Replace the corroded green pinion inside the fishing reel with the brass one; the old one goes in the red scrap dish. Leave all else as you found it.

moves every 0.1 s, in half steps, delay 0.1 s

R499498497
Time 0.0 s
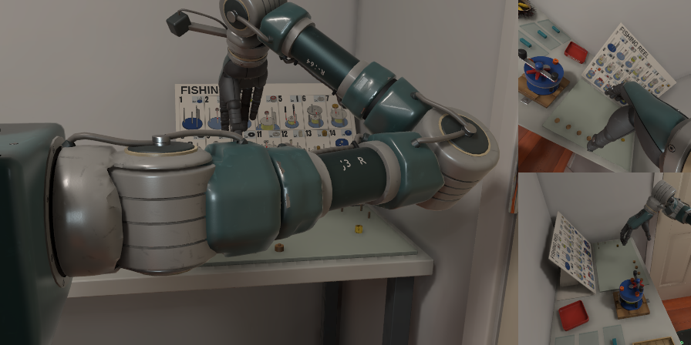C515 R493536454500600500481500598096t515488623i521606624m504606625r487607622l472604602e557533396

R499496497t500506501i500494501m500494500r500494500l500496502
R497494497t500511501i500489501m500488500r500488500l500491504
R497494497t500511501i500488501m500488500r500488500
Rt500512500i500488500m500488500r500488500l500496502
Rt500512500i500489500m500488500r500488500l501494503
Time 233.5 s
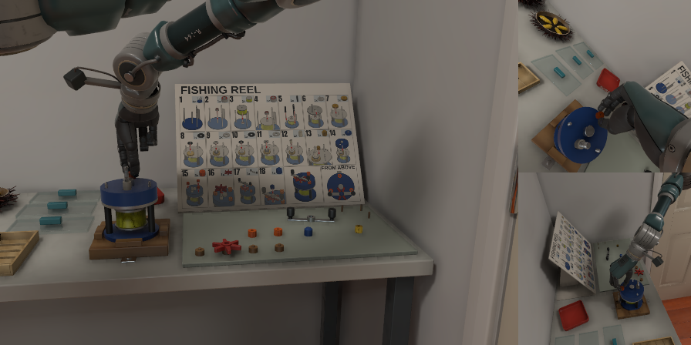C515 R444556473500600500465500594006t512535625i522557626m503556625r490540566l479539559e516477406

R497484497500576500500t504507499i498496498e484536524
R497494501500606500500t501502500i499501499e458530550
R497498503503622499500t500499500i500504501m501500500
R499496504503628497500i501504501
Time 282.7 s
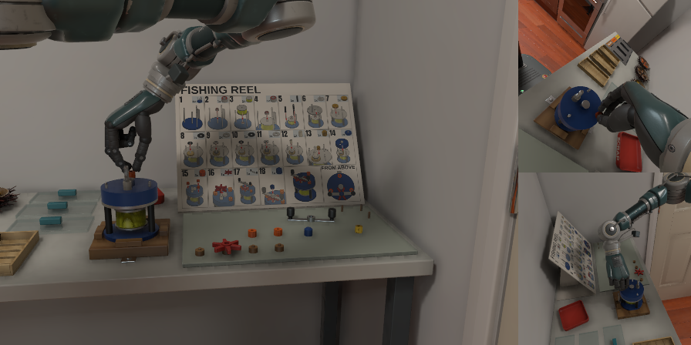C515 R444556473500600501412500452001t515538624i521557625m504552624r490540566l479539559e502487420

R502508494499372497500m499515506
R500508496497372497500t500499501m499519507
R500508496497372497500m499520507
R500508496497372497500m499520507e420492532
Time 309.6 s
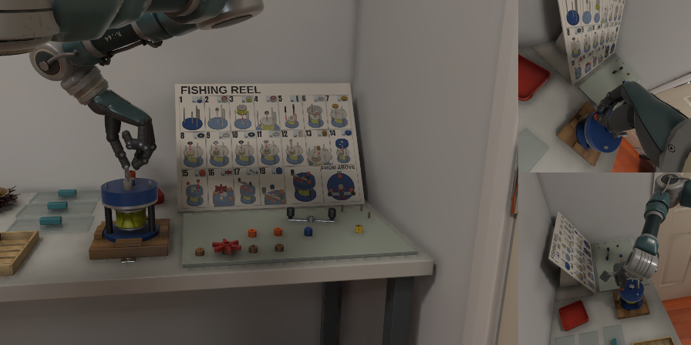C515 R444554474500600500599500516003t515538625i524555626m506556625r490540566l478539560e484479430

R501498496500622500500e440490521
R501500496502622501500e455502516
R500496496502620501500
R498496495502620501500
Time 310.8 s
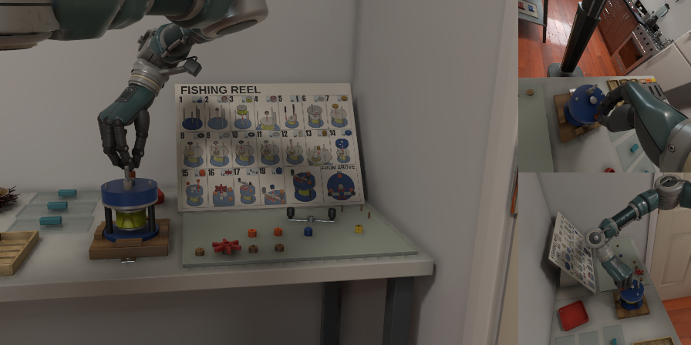C515 R444554473501600500427501432003t515538625i524555626m506556625r490540566l478539560e499484423

R496498494502620501500
R495500496504614501500
R493498495504604501500
R493498495504588501500
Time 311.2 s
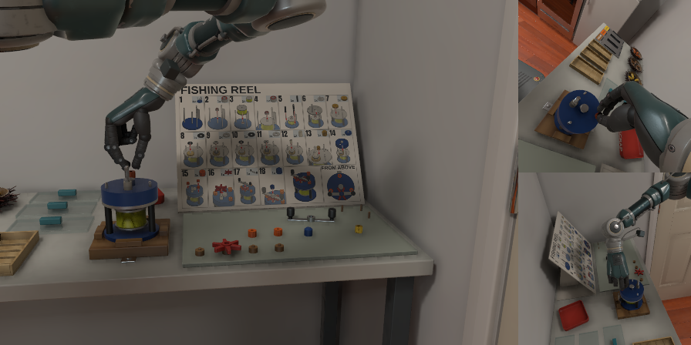C515 R444554473501600499400501507003t515538625i524555626m506556625r490540566l478539560e513481410

R493498495502556501500
hold
hold
hold
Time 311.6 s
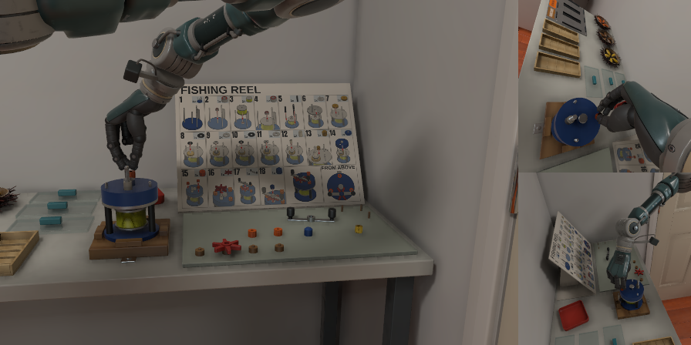C515 R444554473500600500408500539003t515538625i524555626m506556625r490540566l478539560e516479406

R499498497i497501500m498500500
hold
Ri498501500m498500500
hold
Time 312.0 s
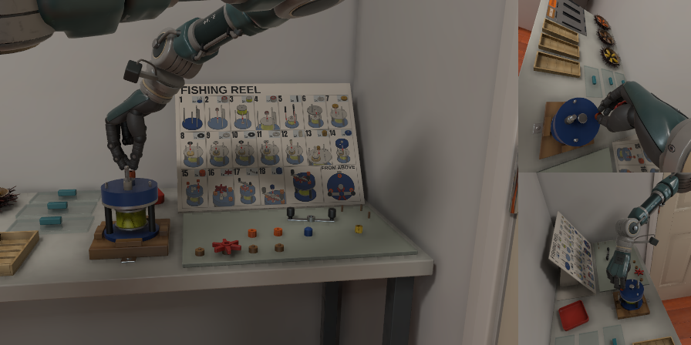C515 R444554473500600500408500539003t515538625i521556625m504556625r490540566l478539560e516479406

hold
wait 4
R499510497
R499518497500498500500
R499516497500480500500
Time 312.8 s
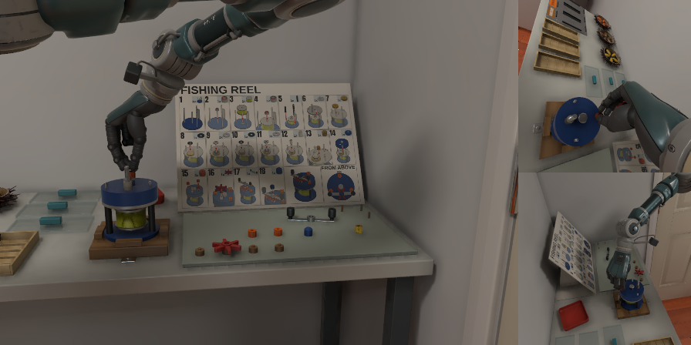C515 R444555473500600500408500538003t515538625i521557626m504555624r490540566l478539560e516480407

R501510496501456498500
R503510497499424497500m500502503e467524539
R503508497498400499500t499500499m500504504e447524556
R501508496498382499500
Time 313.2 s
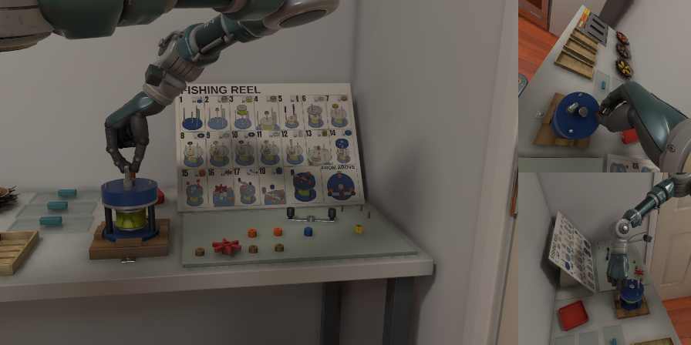C515 R444555473501600501400501493002t515538624i521557626m504553624r490540566l478539560e510483413

R501508496498376499500m500508505
R501508496496372499500m500511506
R500508496496372499500t500500501m499515507
R500508494497372497500m499519507
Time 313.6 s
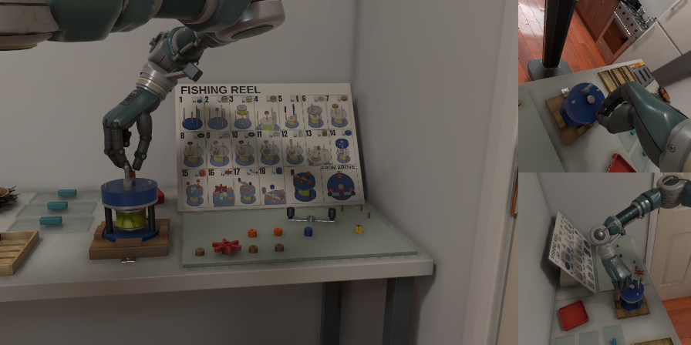C515 R445556474500600501441500419001t515538624i521557626m504551624r490540566l478539560e492486427

R500506494499372497500i501500500m498520507e410496541
R500506496497372497500
R500506496497372497500m497520507
R500508496497372497500m498520506
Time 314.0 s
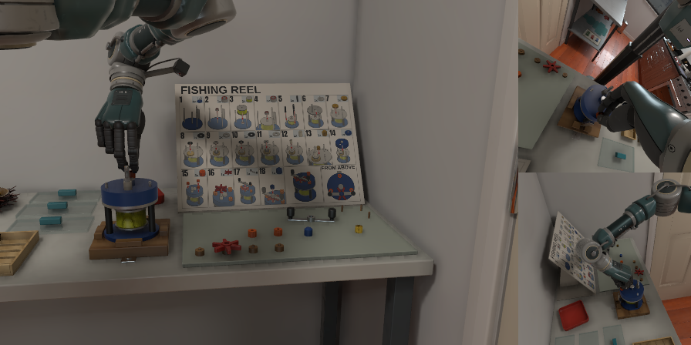C515 R444556474500600501525501403003t515538625i522557626m504554625r490540566l478539560e478484433

R500508494497372497500i499500500
R502508494497372497500m499520507e494472500
R501508496499372497500m501518506e509464493
R503508497498372499500m501516506
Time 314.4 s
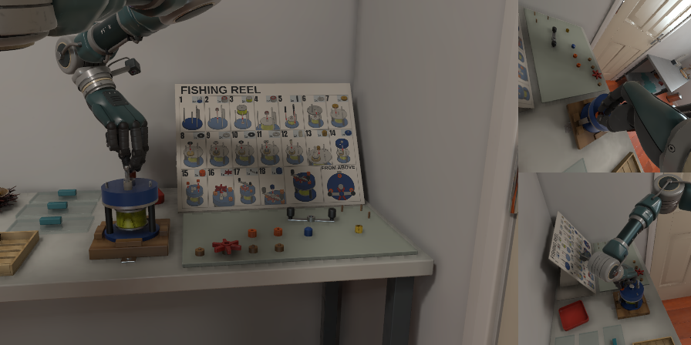C515 R444556474500600501591500458008t515538625i521557626m503566629r490540566l478539560e476478433

R501506498498372499500m501500500
R500502496499374497500t500501499m500487496
R498502495499374497500t499503498m500486495
R497504492498374499500t498503498m500491497e584496456
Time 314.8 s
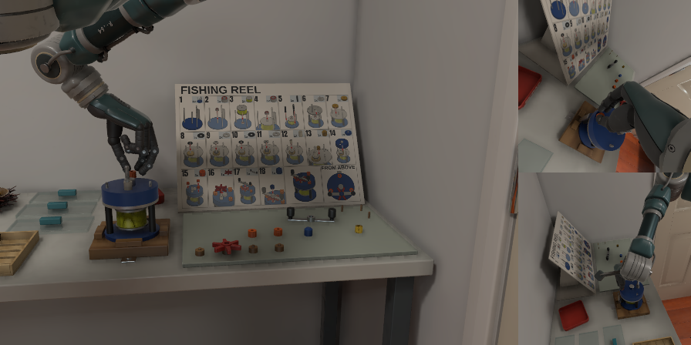C515 R444556474500600500590500543006t517538624i521557626m504560627r490540566l478539560e487472428

R497504492498372499500t497502499e600518445
R499502493498372499500t495500500m500498499e609530432
R500502494500374500500t493498502m500497499
R500502494500382500500t493496502m500497499
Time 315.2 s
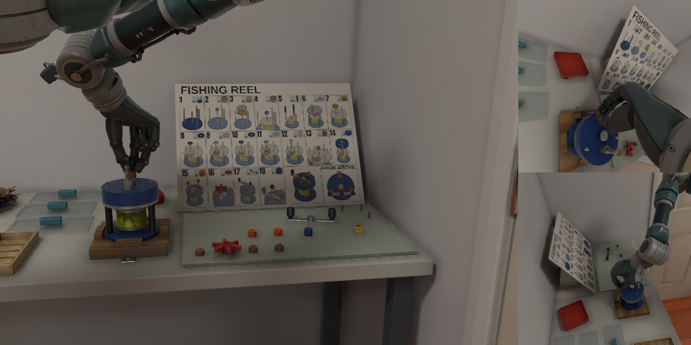C515 R444556474500600500524500597001t516540624i521557626m504556625r490540566l478539560e507475415

R500504494500394500500t492494502m500499499
R500504496499410502500t493491502
R500504496501442503500t495490501
R497500497501474503500t500495499i501499499m499501500
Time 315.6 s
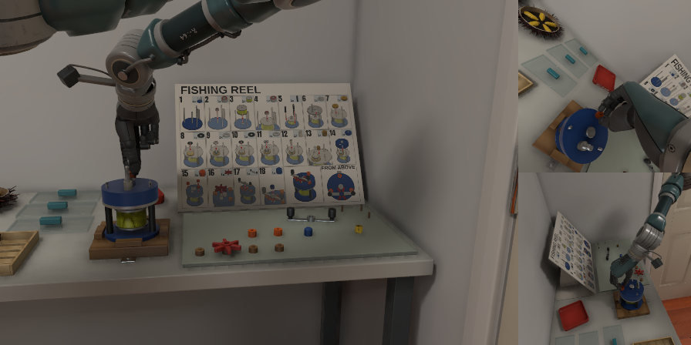C515 R444556473501600500464500593009t508533626i521558626m504555624r490540566l478539560e516476406

R498494495500492500500t505503499i501498499m500501501e507508492
R497488497t506506499i500497498e507508494
Rt505506500i500498500
Ri500501501
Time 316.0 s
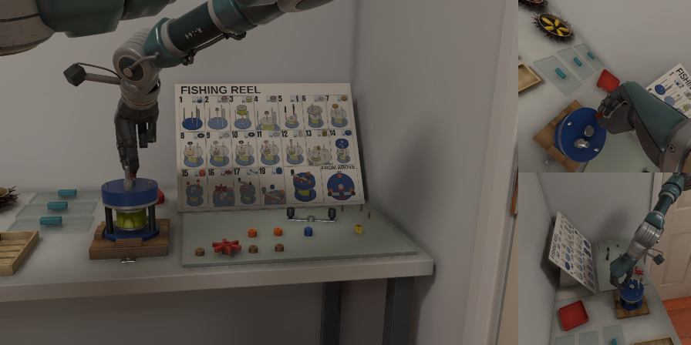C515 R444555473501600500460500592004t514537625i521555624m504556625r490540566l478539560e517477405

R499498497
hold
R499498497500510500500t500496500i502503500m502504500
R499498497500542500500t500493500i502506500m502507500e494522510
R501498498500570500500
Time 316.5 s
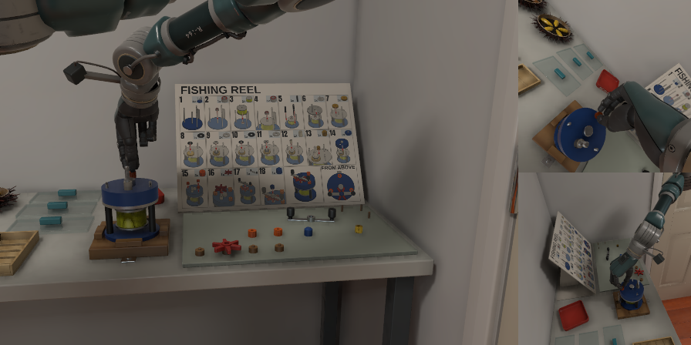C515 R444554473500600500465500594007t515536625i523558625m505558625r490540566l478539560e516478406

R501500498501586498500
R498498499503588499500
R496498499503588499500
R496498499501578498500
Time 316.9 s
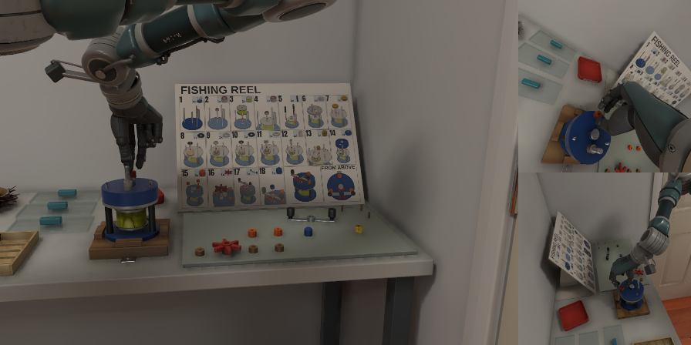C515 R445554473500600500523500597016t515531625i524562625m506563625r490540566l478539560e509480414

R498498499501548498500
R499500497
hold
hold
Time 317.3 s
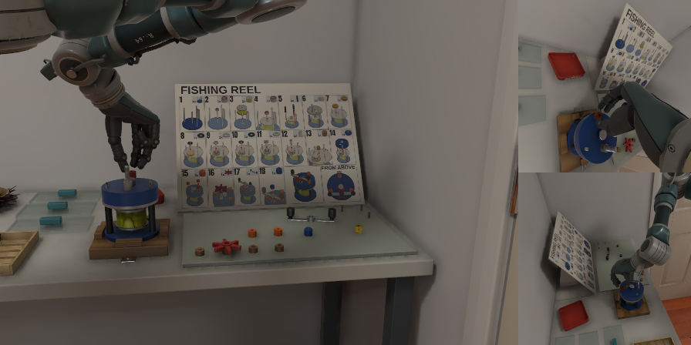C515 R444554473500600500550500587017t515531625i524562625m506563625r490540566l478539560e504481418

hold
hold
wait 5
R497506497e494496504
R497514497e497500503
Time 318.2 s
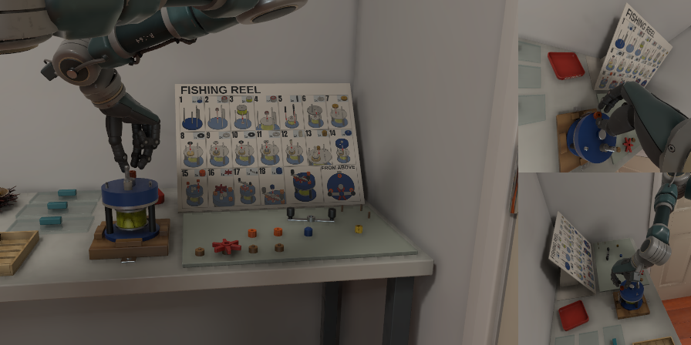C515 R444555473500600500550500587017t515531625i524562625m506563625r490540566l478539560e504480419

R495516496
R497512497
R497504497
hold
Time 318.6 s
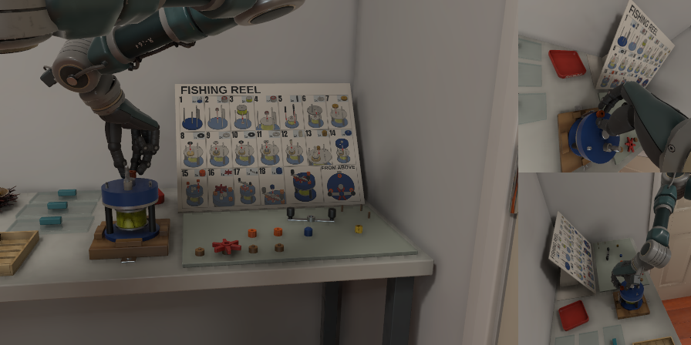C515 R444557473500600500549500587017t515531625i524562625m506563625r490540566l478539560e503481419

hold
hold
Rt500507500i500495500m500495500
hold
Rt500507500i500494500m500494500
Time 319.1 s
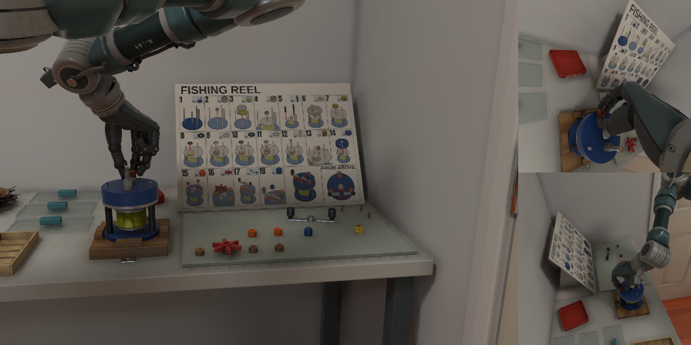C515 R444558473500600500549500587010t515535625i524560626m506560626r490540566l478539560e503481419

Rt501503499i500498499m500499499
R499500497t501508497i499497498m500497498r500500498l501500498
Rt501509496i499497498r500500497
Rt501509497i499496499m500496498r500500497l501500497
Rr500500497
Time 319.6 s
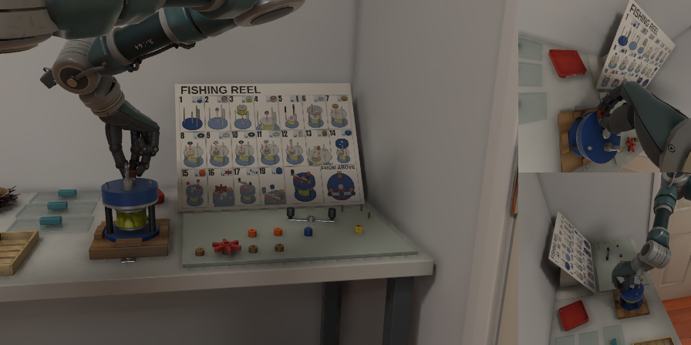C515 R444558473500600500549500587008t515536624i524559625m506559625r490540564l479539557e503481419

Rr500500497l500500498
Rr500500497l500500498
hold
Ri499496499r500501498l501501498
hold
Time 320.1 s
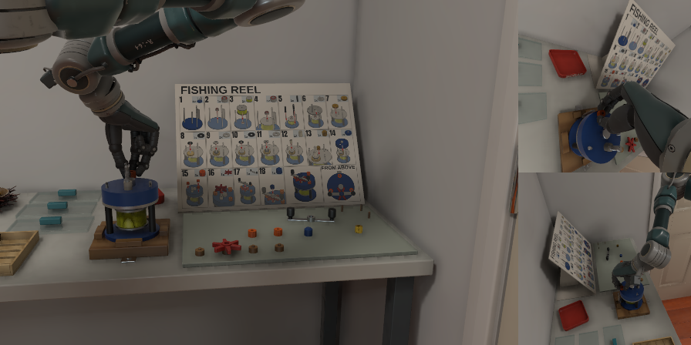C515 R444558473500600500549500587008t515536624i524559626m506559625r490540560l479540554e503481419

R499498497500484500500
R499498497500454500500r500501498l500501499
R499498497500430500500
R499496497499422502500
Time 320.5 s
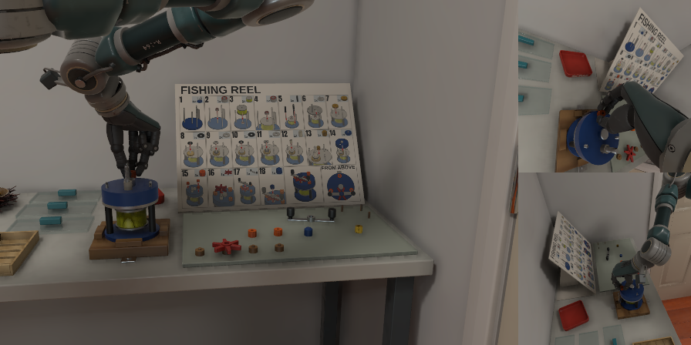C515 R444558473501600500525500597007t516536624i524559626m506558625r490541558l479541553e509481414

R499496497499426502500
R498494499500438500500
R498492499500446500500t495508498i499494498m500499500r499501499l500500499e521492474
R496490499500450500500e520488476
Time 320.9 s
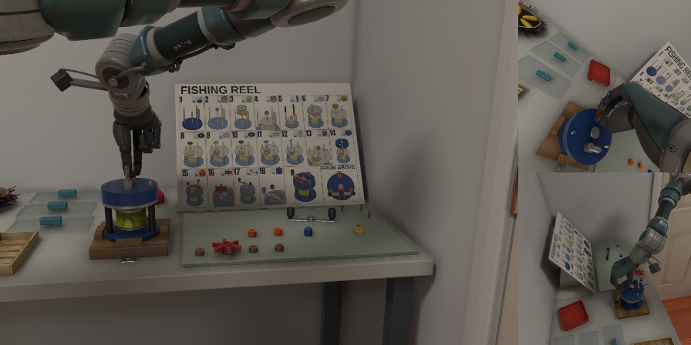C515 R445557473501600499479501598008t519536625i524560626m506557625r490542558l479541552e516481407

R496490499502460501500e516492481
R501492498502480501500e509498489
R501498498m500497498
Rt502504499m500497499
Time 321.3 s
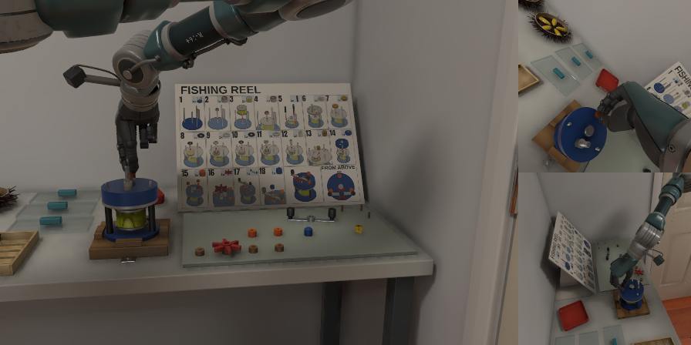C515 R444556473500600501462500593000t513543623i523555624m506557625r490542557l478541552e517480405

Rt502502499
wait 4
R498502495
R498504495
hold
R498504495498500499500
hold
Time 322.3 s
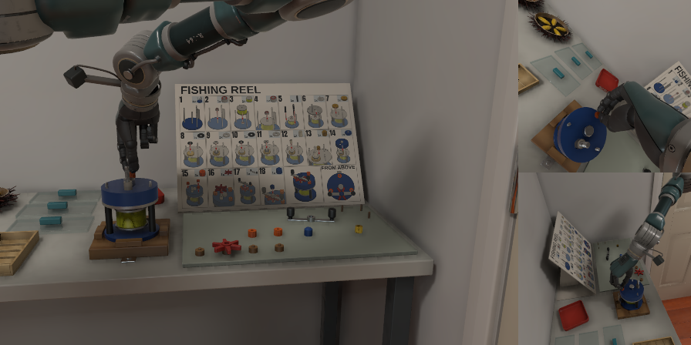C515 R445556473500600501462500593000t514543623i523555624m506556625r490542557l478541552e517480405

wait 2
Rt502499500i500501500m500500499r500500502l500500501
Rt501494501i501504501m500503500r500499504l500499503
Rt501490502i501506501m500505501r500498508l501498506
Rt501489502i501506501
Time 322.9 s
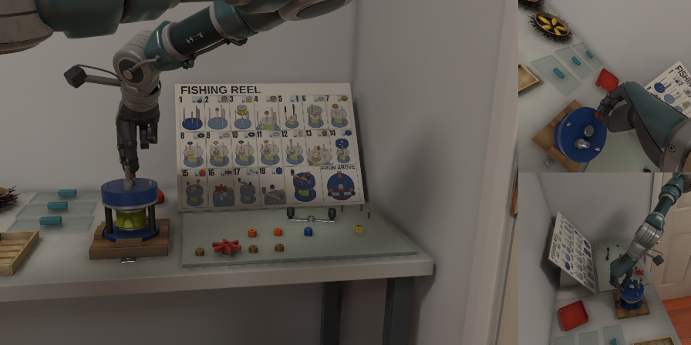C515 R444556473500600500462500593000t514542622i523557625m506558624r490541560l478540554e517480405

Rt501489502r500500505l501499504
Rt500495501r500500502l500500502
Rt500499500
Rt500501500
